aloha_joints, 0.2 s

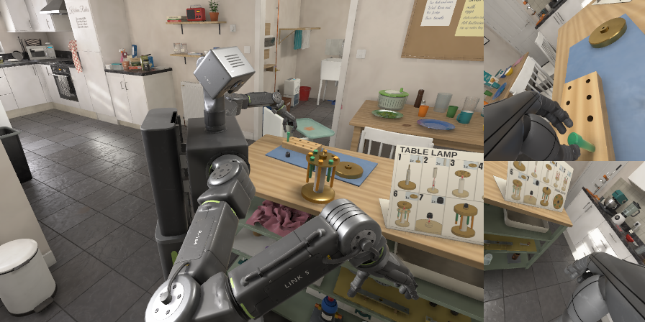R joints -64 60 92 126 90 -81 7, 314 -473 1024, 0 0 -100, 100 0 0, 81, tips 13 -10 103, 18 89 104, 3 90 105, -11 90 102, -24 88 86. L joints 107 77 -117 53 128 -59 -52, 503 615 931, -1 0 -100, -96 29 1, 22, tips 12 -22 105, 20 -57 105, 5 -57 106, -9 -34 55, -18 -32 50. Torso joints 660. Base. Camera 10 -772 1476, 14 88 -45, 99 -16 -1
[1.871, 1.340, -2.049, 0.918, 2.231, -1.022, -0.910, 0.27, 0.012, -0.022, 0.105, 0.020, -0.057, 0.105, 0.005, -0.057, 0.106, -0.009, -0.034, 0.055, -0.018, -0.032, 0.050, -1.113, 1.056, 1.602, 2.205, 1.568, -1.410, 0.121, 1.00, 0.013, -0.010, 0.103, 0.018, 0.089, 0.104, 0.003, 0.090, 0.105, -0.011, 0.090, 0.102, -0.024, 0.088, 0.086, 0.660, 0.000, 0.000, 0.000]

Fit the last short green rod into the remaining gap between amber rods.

[1.835, 1.340, -2.046, 0.916, 2.255, -0.997, -0.930, 0.16, 0.012, -0.027, 0.105, 0.020, -0.051, 0.105, 0.005, -0.050, 0.105, -0.009, -0.034, 0.054, -0.018, -0.032, 0.050, -1.113, 1.055, 1.602, 2.205, 1.568, -1.410, 0.120, 1.00, 0.013, -0.010, 0.103, 0.018, 0.089, 0.104, 0.003, 0.090, 0.105, -0.011, 0.090, 0.102, -0.024, 0.088, 0.086, 0.660, 0.000, 0.000, 0.000]
